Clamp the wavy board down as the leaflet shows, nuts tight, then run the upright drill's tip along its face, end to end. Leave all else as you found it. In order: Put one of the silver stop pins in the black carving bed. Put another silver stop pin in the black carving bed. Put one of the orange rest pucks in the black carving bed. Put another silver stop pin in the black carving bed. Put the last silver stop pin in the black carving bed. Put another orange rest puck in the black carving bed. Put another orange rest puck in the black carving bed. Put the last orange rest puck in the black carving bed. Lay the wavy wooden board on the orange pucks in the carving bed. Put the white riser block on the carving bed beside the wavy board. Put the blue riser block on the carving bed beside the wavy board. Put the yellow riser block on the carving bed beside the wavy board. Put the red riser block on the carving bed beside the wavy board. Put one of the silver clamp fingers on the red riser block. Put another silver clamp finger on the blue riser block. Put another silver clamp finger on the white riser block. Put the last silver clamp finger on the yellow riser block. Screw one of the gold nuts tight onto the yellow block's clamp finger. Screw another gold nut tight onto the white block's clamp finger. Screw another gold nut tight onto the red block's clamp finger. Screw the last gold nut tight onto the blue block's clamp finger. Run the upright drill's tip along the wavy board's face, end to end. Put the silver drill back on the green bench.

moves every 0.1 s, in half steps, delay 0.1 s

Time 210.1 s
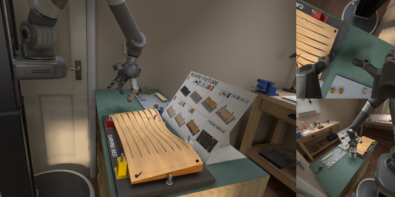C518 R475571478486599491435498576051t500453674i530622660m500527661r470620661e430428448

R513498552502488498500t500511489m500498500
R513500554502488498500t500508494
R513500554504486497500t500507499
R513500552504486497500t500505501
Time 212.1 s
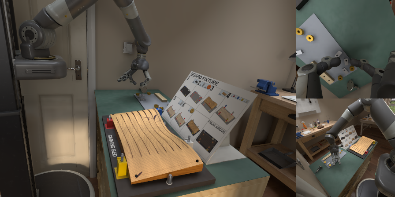C518 R488571536496600497407498536025t500475658i530625657m500523660r470623659e448443472

R512514549505482497500e520528518
R509520541504486497500e520530518
R509526533502492498500
R505530525
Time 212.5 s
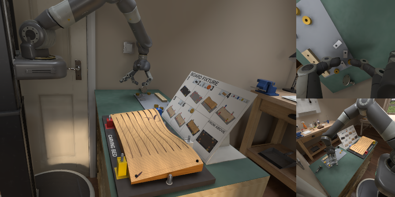C518 R491574548498600500403498524025t500475658i530625657m500523660r470623659e452449477

R504534520
R502536512502500500500
R503538505
R501538504
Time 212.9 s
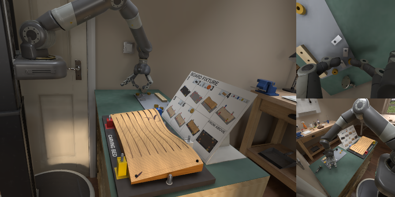C518 R492581552498600500403498522025t500475658i530625657m500523660r470623659e456454481

R498536502
R500520500
hold
hold
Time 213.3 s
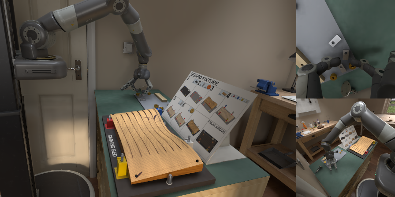C518 R493588553498600500403498522025t500475658i530625657m500523660r470623659e458458483

R500500500
hold
hold
hold
R500518500
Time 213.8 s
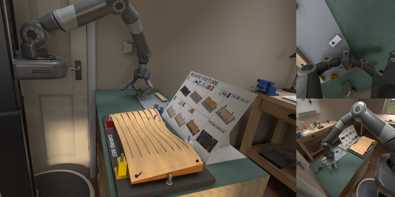C518 R493588553498600500403498522025t500475658i530625657m500523660r470623659e458458483

R498536500500502500500
R498536500
R500526500t500504500m500496500r500502498
R500514500t500505500m500495500
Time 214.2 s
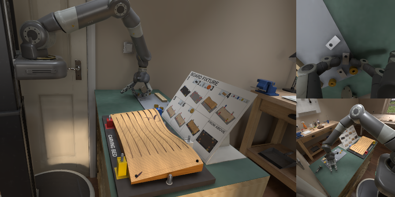C518 R492594553498600500403498523025t500475658i530625657m500523660r470622659e459462485

Rm500495500
Rt500504500m500495500
Rt500503500m500495500
Rt500499500m500495500
Rt500500499i500499501m500498498
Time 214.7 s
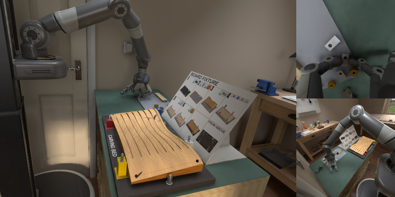C518 R492596553498600500403498523014t500479658i530625657m500517660r470621660e460463485

Rt500501498i500494505m500496497r500499501
R500500500i500493506r500495504
R500494500t500504499i500493506m500496499r500493505
R500486500i500492506r500493505
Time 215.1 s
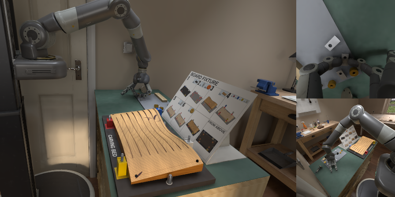C518 R492596553498600500403498523013t500479657i530620661m500515659r470620662e460463485

R500472500i500492506r500493505
R500454500i500492506m500495498r500492505
R499426496i500492505r500492505
R497406486500502500500i500495503r500494504
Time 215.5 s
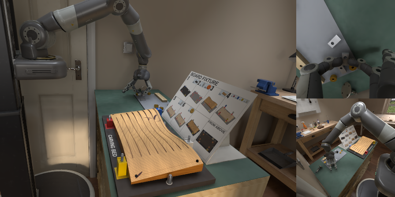C518 R492589553498600501403498523012t500480658i530612667m500516660r470610668e458459484

R490418453500510500500i500498501r500494503e469440449
R483444418500520502500i500497502
R480474392500526502500
R478492384498528502500r500498501
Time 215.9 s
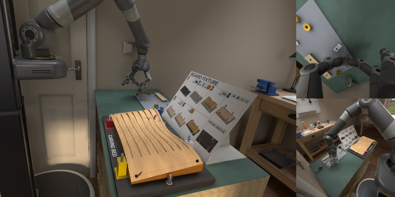C518 R490573543499600501405499531012t500480658i530607671m500515660r470602673e451445473

R476502383498530502500
R476502383500530500500
R476500383500528500500
R476500383498528502500
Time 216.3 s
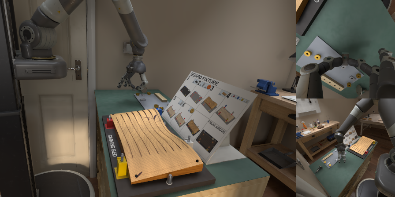C518 R485572517499600501414499551012t500480658i530604672m500515660r470600674e441435459

R476500384498528502500
R478500384500528502500
R476500383500528500500
R476500383498528500500
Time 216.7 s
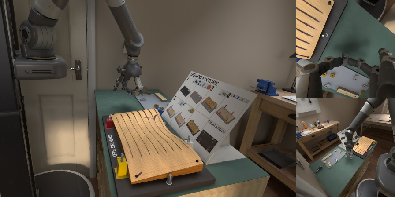C518 R480572488499600502429498570012t500480658i530604673m500515660r470600674e431429448

R476500384498528502500
R476500386498528502500
R476500384498528500500
R478500384498528500500e458494456
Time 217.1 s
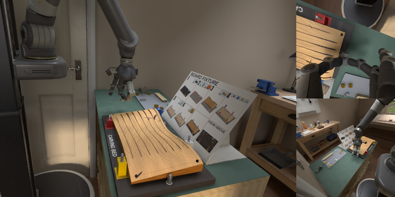C518 R474572463499600502446498584012t500480658i530604673m500515660r470600674e421424439

R476500386500528500500e460498455
R477502390500526500500
R483514418498520500500
R490526451498512500500
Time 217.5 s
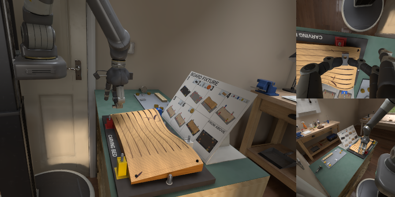C518 R470572441500600502462498592012t500480658i530604673m500515660r470600674e412423430

R497520478
R499506494498502500500
hold
hold
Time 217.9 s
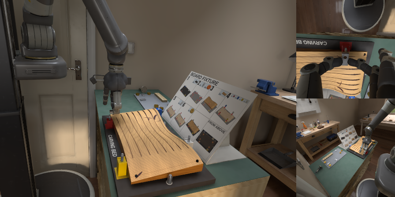C518 R469576434499600502467498595012t500480658i530604673m500515660r470600674e413425426

hold
hold
hold
R489502498
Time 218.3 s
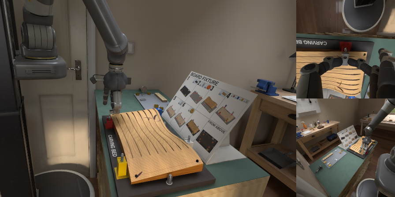C518 R469576434499600501467499595012t500480658i530604673m500515660r470600674e413425427

R483506495
R485510495
R491512498
R498510500
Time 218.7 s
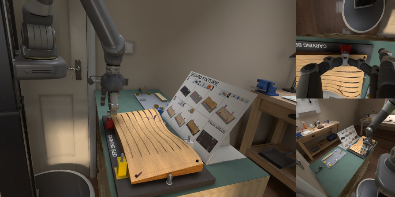C518 R466577433499600501467499595012t500480658i530604673m500515660r470600674e413425427

R502510502
R502510502
R502508500
R500510500
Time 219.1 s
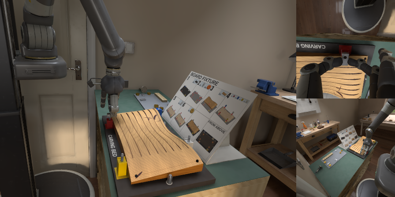C518 R466580433499600501467499594012t500480658i530604673m500515660r470600674e415426426

R500512500
R500514500
R500514500
R500514500
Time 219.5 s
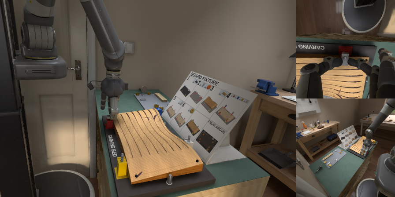C518 R466582433499600501467498594012t500480658i530604673m500515660r470600674e417428425

R500512500
R500508500
hold
hold
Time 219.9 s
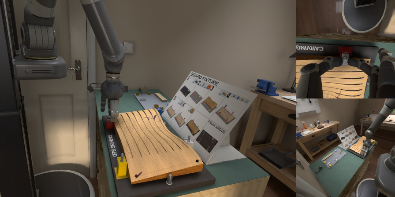C518 R466585433499600501467499594012t500480658i530604673m500515660r470600674e419429425

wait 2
Rt500502499m500498499
R500498500t500499500m500499500
Rt500498500m500502500
Rt500497500m500503500
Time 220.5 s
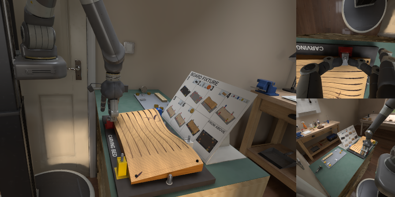C518 R466584433499600501467499595013t500480658i530604673m500515660r470600674e419429425

Rt500496500i500504498m500506500r500504498
Rt500498500i500512492r500514492
Ri500511492r500516490
Rr500516489
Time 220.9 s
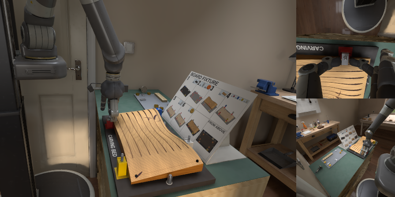C518 R466584433499600501467499595020t500476658i530609670m500520660r470605671e419429425

Ri500507495r500512491
Ri500515488r500508493
Rr500505496
Ri500509492
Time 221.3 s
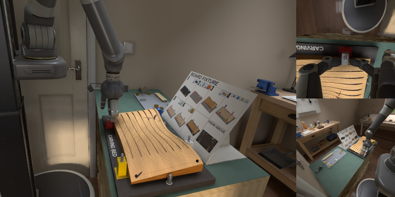C518 R466584433499600501467499595022t500476658i530619662m500521660r470622659e419429425

R500486502t500497500i500504496m500504500
R503460504
R519456523502506500500t500497500i500504496m500503500
R548478555502514500500i500503497
